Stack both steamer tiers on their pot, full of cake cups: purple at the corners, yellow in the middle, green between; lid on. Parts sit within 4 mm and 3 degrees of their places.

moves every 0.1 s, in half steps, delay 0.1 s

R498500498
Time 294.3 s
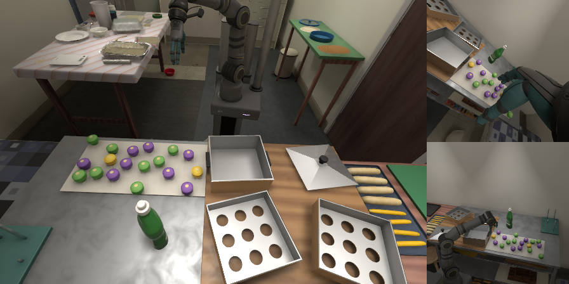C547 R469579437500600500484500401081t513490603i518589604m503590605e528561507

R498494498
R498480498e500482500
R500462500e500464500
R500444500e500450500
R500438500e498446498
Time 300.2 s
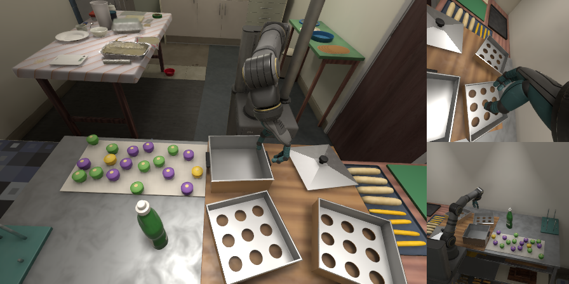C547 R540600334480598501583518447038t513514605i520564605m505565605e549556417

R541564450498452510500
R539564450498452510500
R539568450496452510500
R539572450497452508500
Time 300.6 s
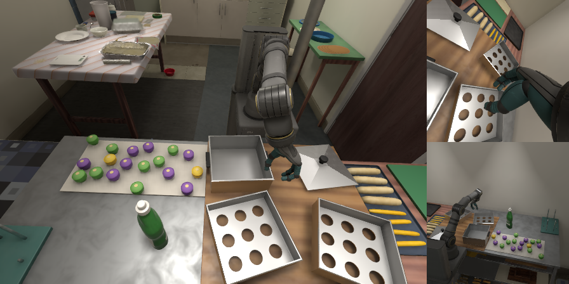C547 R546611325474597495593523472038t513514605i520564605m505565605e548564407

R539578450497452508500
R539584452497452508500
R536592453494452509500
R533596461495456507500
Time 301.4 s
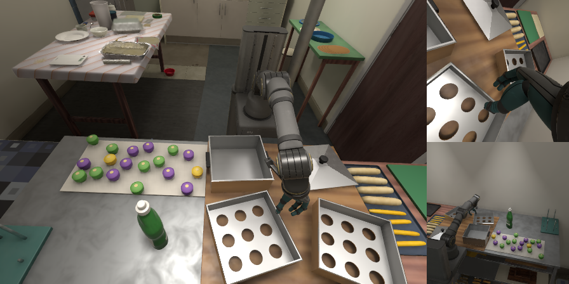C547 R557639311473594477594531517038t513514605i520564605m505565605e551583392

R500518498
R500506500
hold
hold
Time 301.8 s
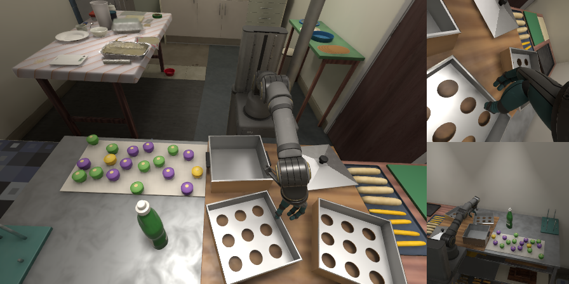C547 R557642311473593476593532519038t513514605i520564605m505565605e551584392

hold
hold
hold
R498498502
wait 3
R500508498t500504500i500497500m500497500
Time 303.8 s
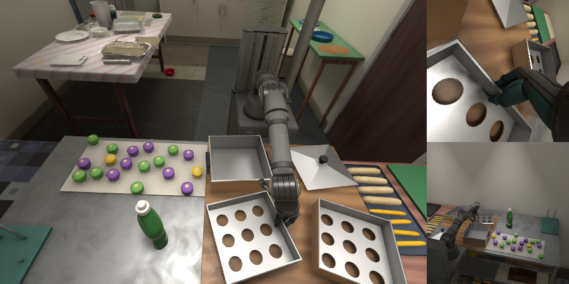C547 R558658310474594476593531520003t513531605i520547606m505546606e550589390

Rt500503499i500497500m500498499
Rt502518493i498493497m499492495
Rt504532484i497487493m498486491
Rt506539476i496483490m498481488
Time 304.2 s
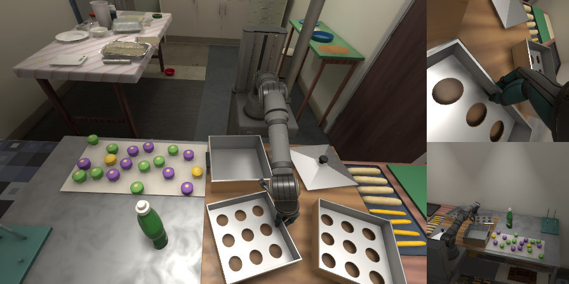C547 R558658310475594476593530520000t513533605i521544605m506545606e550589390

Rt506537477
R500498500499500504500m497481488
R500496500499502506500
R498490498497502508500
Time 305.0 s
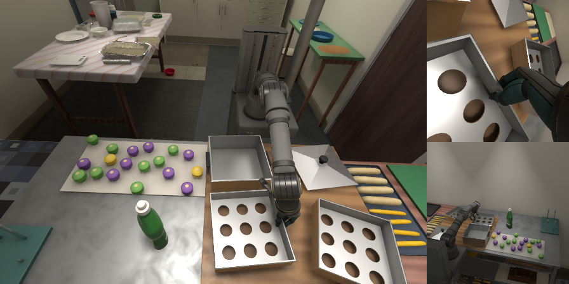C547 R557655310472593475593533519000t515534604i519547605m506545606e551588390

R498426498499500506500t503535478i496480490
R498412498499502506500
R498402500499504506500
R495408503501512506500
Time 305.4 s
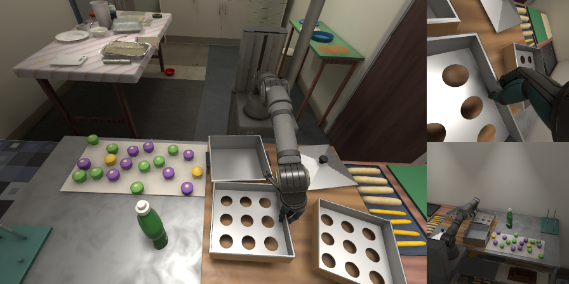C547 R557642309471592475592533518000t516534604i521546605m506543605e552586391

R492426511501520506500
R485448518501528506500t500535478m498484489
R482462523499532504500
R480472525499534504500
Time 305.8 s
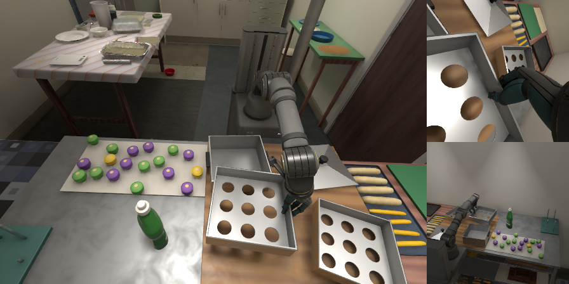C547 R555633311467592479594535506000t516534604i521546605m505543605e552579394

R480478525501534504500
R482482525501536504500
R480484525501536504500
R480486525501534504500t499535478
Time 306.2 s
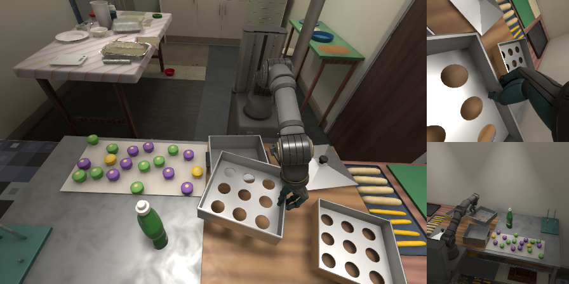C547 R552630315463592486593535487000t516534604i521546605m505543605e551571400

R480488525501534504500
R482488523501534504500
R482488523501534504500
R484490524503534505500
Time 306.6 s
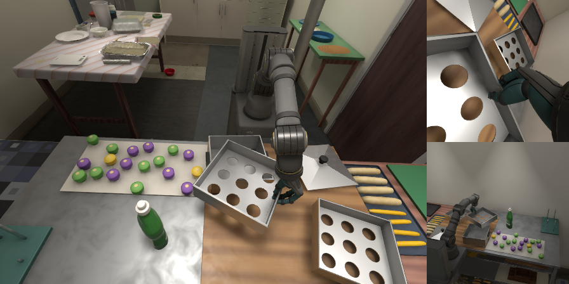C547 R549628319461592493588535469000t516534604i521547606m505543605e552566404

R484490522503534505500t498535478
R482492521503534505500
R482490521503534505500
R482492521503534505500
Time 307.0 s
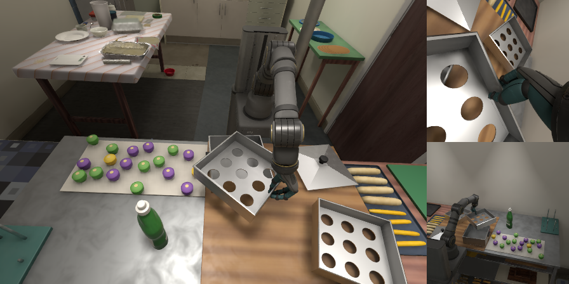C547 R546628323460592502580536452000t516534604i521546605m505543605e553562408

R482492521502534502500
R482492521502534502500
R482492523504534503500
R482492521504534503500t497535478m498485490
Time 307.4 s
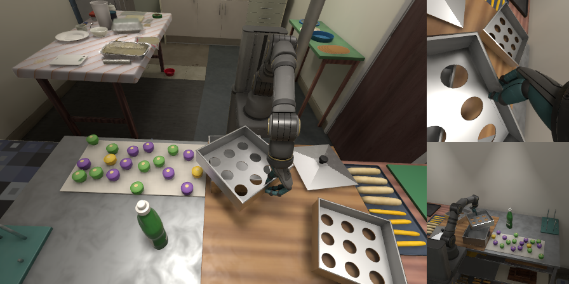C547 R543627326461592509569536438000t516534604i521546605m505543605e554559412

R482494521504534503500
R482494521504534503500
R482494523504534503500
R480494523504536503500
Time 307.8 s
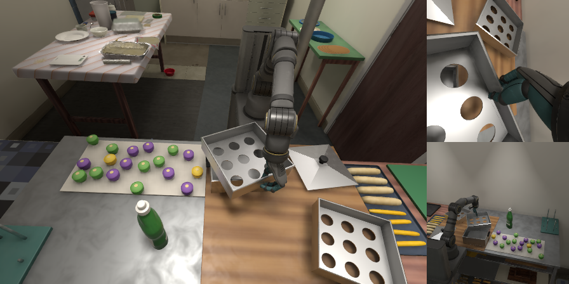C547 R540626330463591517556537425000t516534604i521546605m506543605e555557415

R480494523504536503500
R480496523504534503500
R480496523506534501500t496535478m498485491
R480496523506534501500
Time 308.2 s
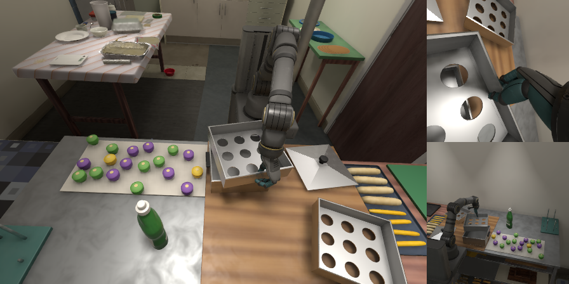C547 R537626334467591525539537416000t516534604i521547606m506543605e556555417

R478496525504534501500
R477498527504534501500
R475500526504534501500
R477504527506534501500
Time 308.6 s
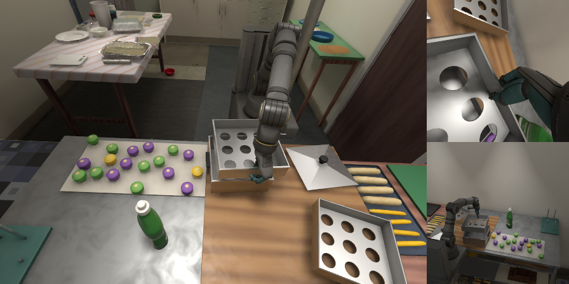C547 R533626338473591531522537410000t515534604i521546605m505543605e557554420

R477508527506532501500
R480512523504530501500
R483514519504526501500t496535478m499485490
R488516512504520501500
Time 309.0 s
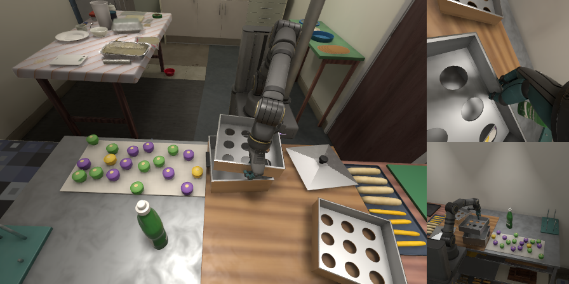C547 R530628342478591536506538408000t514534604i521546605m505544605e557553421

R492516509504514499500
R495512503504508499500
R500508502
hold
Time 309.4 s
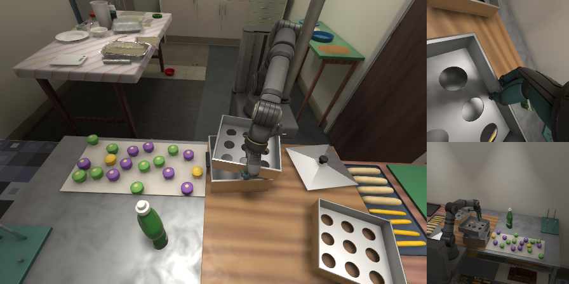C547 R529631343481591537500538407000t514534604i521546605m505544605e557553421

hold
hold
hold
hold
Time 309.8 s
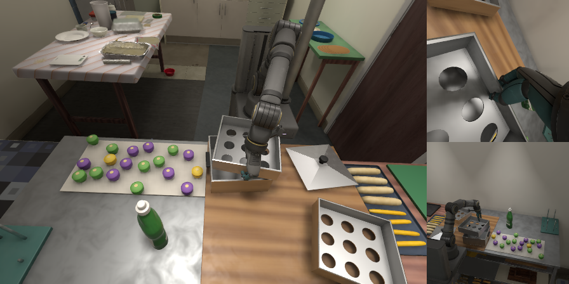C547 R529631343481591537500538408000t514534604i521546605m505544605e557553421

R500496500504498499500
R500498500504494499500
R500498500504490499500
R500498500506488501500
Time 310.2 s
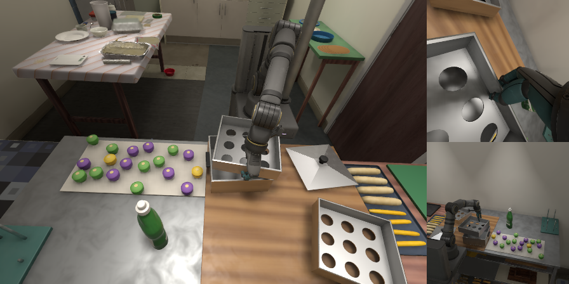C547 R529631343480591537502538408000t514534604i521546605m505544605e557553421

R500498500506486501500t495535478i494479489m499485491
R502498500506488501500
R502498500506488501500
hold
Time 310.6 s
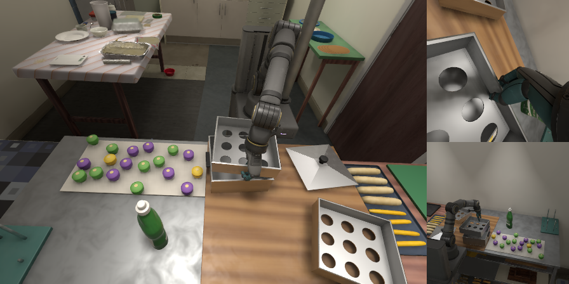C547 R529632343477590537509539408000t513534604i520546605m505544605e557553421

R500498500504492499500
R500498500504496499500
hold
hold
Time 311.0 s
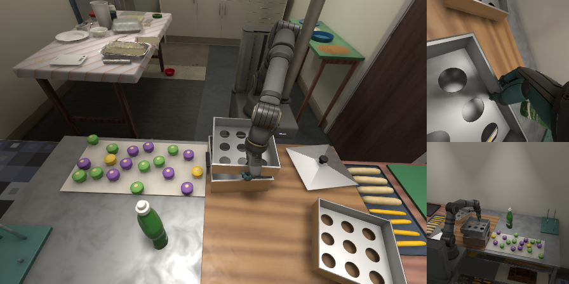C547 R529632343476590536512540409000t513534604i520546605m505544605e557553421

R500502502506500499500
R499508504510502500500
R499516506518502499500
R499522506522502500500
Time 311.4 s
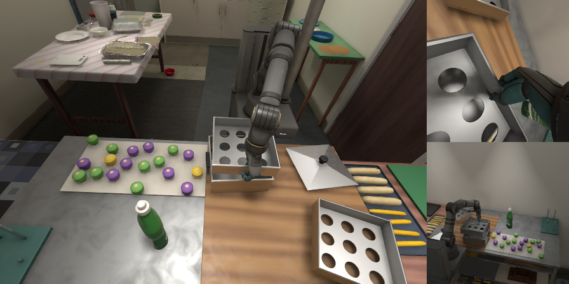C547 R529633344476589539511543410000t513534604i520546605m505544605e557554419

R499524504520502499500
R500522500
R501516494
R502510488502500500500
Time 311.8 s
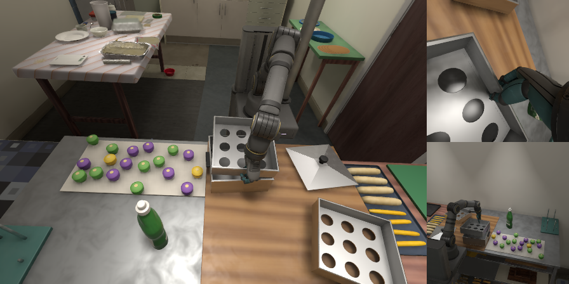C547 R529637344477586546510549414000t513534604i520546605m505544605e556557415

R500504486498500500500
R500500488496500499500
R499498496494500499500
R500496500492500499500
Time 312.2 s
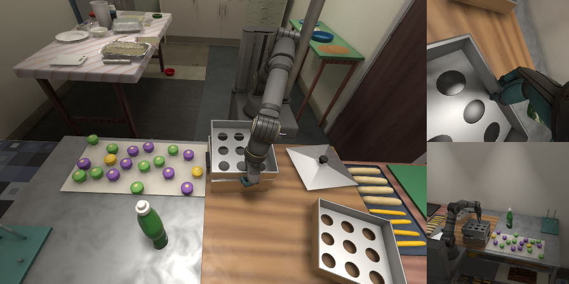C547 R529638342477587543510546412000t512534604i520545605m505544605e556557415

R499496504490500498500
R499496506490500500500
R499496506492500501500
R499496506494500501500
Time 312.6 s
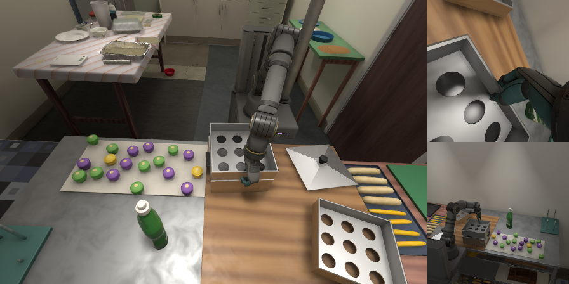C547 R529638343477590536511539409000t512534604i520545605m505544605e556555418

R499496506496500499500
hold
hold
hold
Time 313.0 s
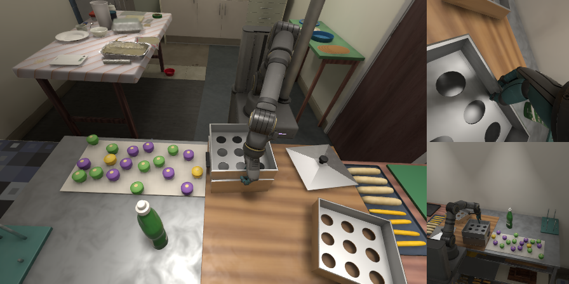C547 R529638343477592533511536407000t512534604i520545605m505544605e556554420

hold
R502498500
R504498499
R504498499502498500500i495480488
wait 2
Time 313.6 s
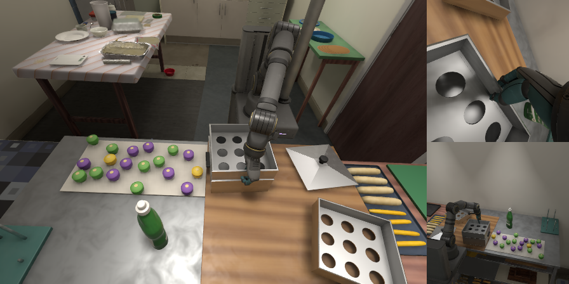C547 R530638343477592532511536407000t512534604i519545605m505544605e556554420

hold
R500500500500500500500t499528485i497484492m499488494
Rt498510496i499494498m500496498
Rt500499500i500501500m499500500
Rt500499500i501501500m498501500
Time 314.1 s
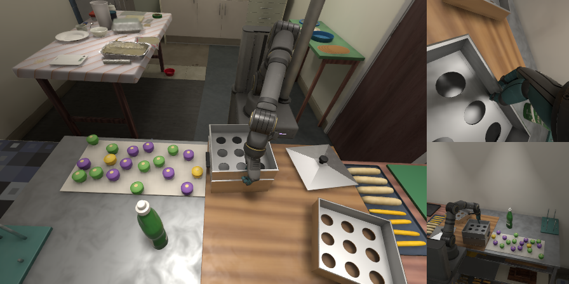C547 R530638343477592531512534407000t512533604i519546605m507545605e556554420

Rt500498500i500501500m500502500
Rt500499500i500502500m500503500
Rt500494500i500505500m500506500
Rt500489500i500513500m499511500
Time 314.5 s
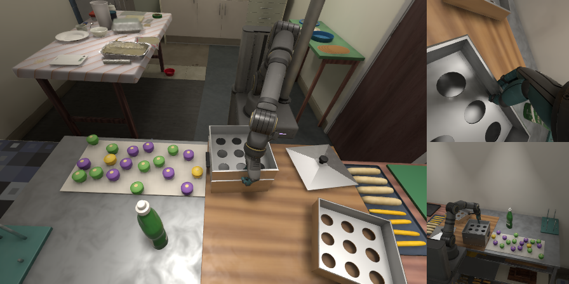C547 R530638343477592532511535407007t512530605i519549605m505549605e556554420

Ri500511500m500510500
Ri500506500
hold
hold
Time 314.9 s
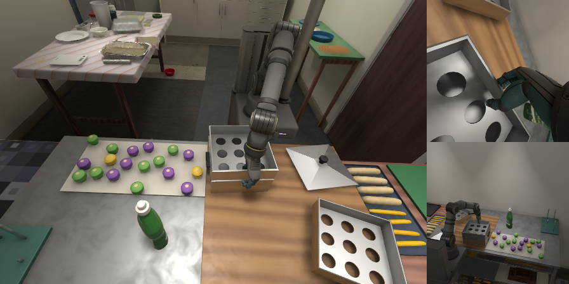C547 R530638343477592532511535407026t512520605i519559605m505559605e556554420

R500496500
R500484500
R500466500
R498444500
R498428500
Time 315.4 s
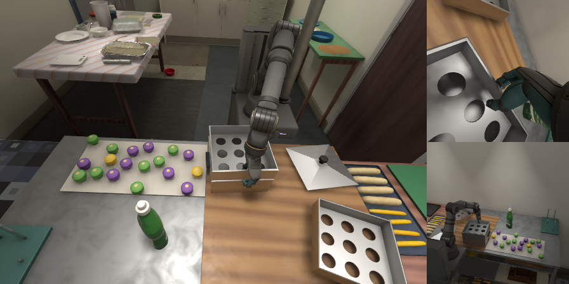C547 R530635343477592532512535407026t512520605i519559605m505559605e557553422

R498428500
R500438500
R500458500
hold
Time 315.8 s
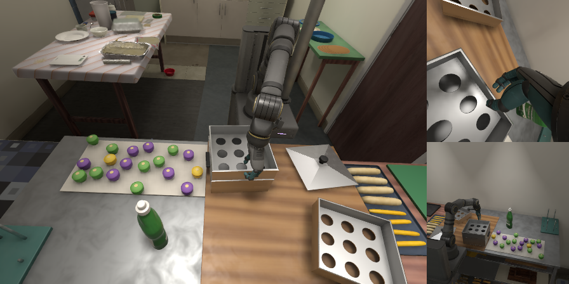C547 R530624343477592532511535407026t512520605i519559605m505559605e557552425

R498490498
hold
hold
hold
